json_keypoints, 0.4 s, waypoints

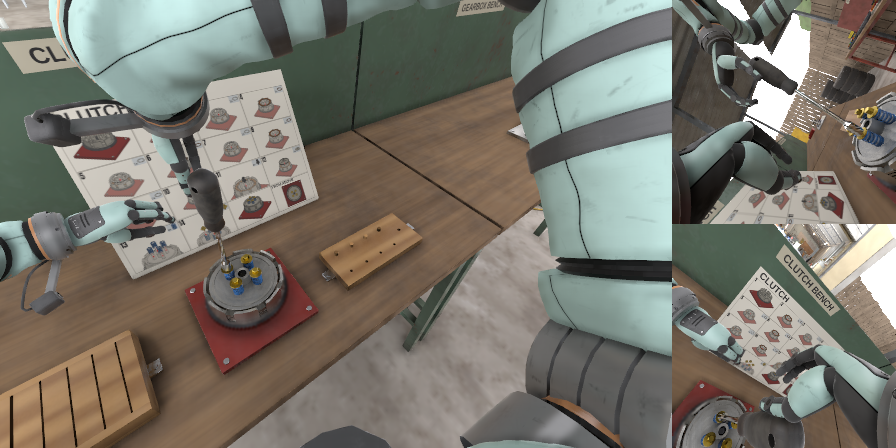R 475 -35 313, 0 0 -100, 99 -12 0, 35, tips 18 19 105, 21 67 106, 6 67 106. L 540 32 195, 32 -65 -69, 10 75 -65, 5, tips 13 -27 105, 13 -52 106, 6 -37 62. Base. Head -29 41. Camera 120 -40 549, 59 -37 -71, -48 -87 5
{"right": {"points": [475.1, -34.3, 433.0, 447.7, -31.3, 313.0, 502.5, -38.0, 313.0], "thumb": [18.0, 19.0, 105.1], "index": [20.6, 66.6, 106.4], "middle": [5.8, 67.0, 106.4]}, "left": {"points": [502.1, 109.4, 278.1, 541.5, 41.0, 186.8, 539.0, 22.6, 202.9], "thumb": [12.8, -27.1, 104.5], "index": [12.8, -51.9, 105.7], "middle": [5.6, -36.5, 62.1]}, "base": [0.0, 0.0, 0.000], "head": [-0.509, 0.708]}

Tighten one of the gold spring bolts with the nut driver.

{"right": {"points": [472.6, -35.1, 433.2, 425.8, -29.9, 313.0, 520.1, -40.8, 313.3], "thumb": [8.5, -12.4, 100.1], "index": [20.3, 75.6, 105.5], "middle": [5.7, 76.0, 105.1]}, "left": {"points": [501.2, 109.0, 278.6, 540.7, 41.3, 186.8, 538.2, 21.8, 203.8], "thumb": [12.8, -27.5, 104.6], "index": [12.5, -52.4, 105.6], "middle": [5.5, -36.5, 61.9]}, "base": [0.0, -0.1, 0.000]}
